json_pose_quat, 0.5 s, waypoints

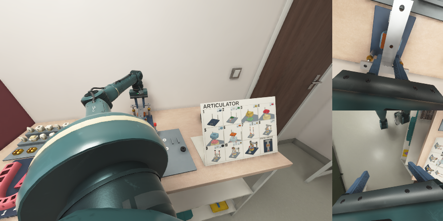R 389 -148 372, 0 0 -100, 0 100 0, 110. L 256 742 127, 0 0 -100, -95 32 0, 33. Base. Head 60 32. Camera 74 78 512, 42 73 -53, 86 -50 0
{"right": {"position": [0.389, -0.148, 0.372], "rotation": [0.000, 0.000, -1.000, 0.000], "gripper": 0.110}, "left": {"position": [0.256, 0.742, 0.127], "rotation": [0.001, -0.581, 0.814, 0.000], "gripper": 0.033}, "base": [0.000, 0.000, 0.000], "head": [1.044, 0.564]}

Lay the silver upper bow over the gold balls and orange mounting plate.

{"left": {"position": [0.255, 0.741, 0.115], "rotation": [0.000, -0.581, 0.814, 0.000], "gripper": 0.024}, "head": [1.042, 0.564]}
